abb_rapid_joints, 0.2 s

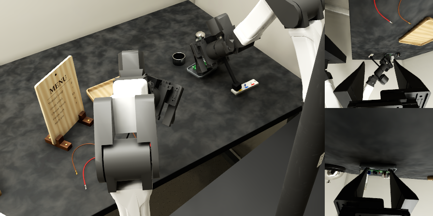R joints -5 28 122 -18 92 2, 531 -349 20, 74 -11 -66, 15 99 0, 59. L joints 38 5 115 17 66 -26, 356 4 150, 23 -70 -67, 95 30 2, 75. Camera -258 489 903, 57 -46 -68, -66 -75 -4
T_ROB_R: MoveAbsJ [-5.3,27.6,121.6,-17.9,92.3,2.0], vmax, fine, tool0;
T_ROB_R: g_MoveTo 58.8;
T_ROB_L: MoveAbsJ [37.7,4.9,115.2,17.4,65.5,-25.6], vmax, fine, tool0;
T_ROB_L: g_MoveTo 74.9;

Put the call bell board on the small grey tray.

T_ROB_R: MoveAbsJ [-5.2,28.2,121.8,-19.2,92.5,2.1], vmax, fine, tool0;
T_ROB_R: g_MoveTo 48.8;
